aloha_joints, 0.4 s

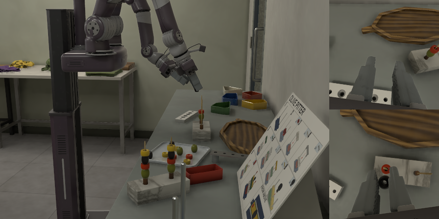R joints 24 21 35 105 105 17 42, 465 -301 1059, 46 10 -88, 20 -98 0, 18. L joints -47 13 70 84 26 -43 173, 428 -104 1049, 74 -35 -57, -44 -90 -1, 28. Torso joints 868. Base. Camera 310 -1877 1347, 1 97 -24, 100 -1 0
[-0.813, 0.219, 1.220, 1.470, 0.447, -0.750, 3.011, 0.29, 0.416, 0.359, 0.615, 1.833, 1.832, 0.290, 0.735, 0.19, 0.868, 0.000, 0.000, 0.000]

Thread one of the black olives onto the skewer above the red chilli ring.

[-0.812, 0.220, 1.220, 1.469, 0.445, -0.749, 3.012, 0.29, 0.406, 0.379, 0.600, 1.822, 1.827, 0.286, 0.750, 0.17, 0.868, 0.000, 0.000, 0.000]
